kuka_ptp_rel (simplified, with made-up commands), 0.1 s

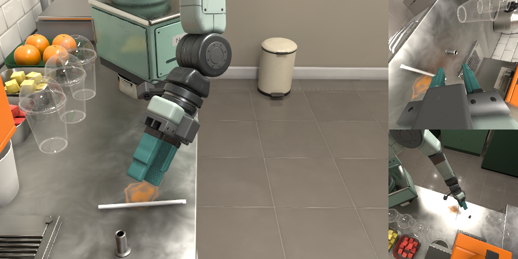R joints -71 55 -7 108 -102 33 64, 341 408 107, 70 10 -71, 69 15 70, 43. Camera 636 826 534, -58 -60 -56, -72 70 0

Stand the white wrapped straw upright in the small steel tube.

PTP_REL {A1 -0.72, A2 0.88, A3 0.28, A4 -1.15, A5 4.27, A6 1.95, A7 -6.47}
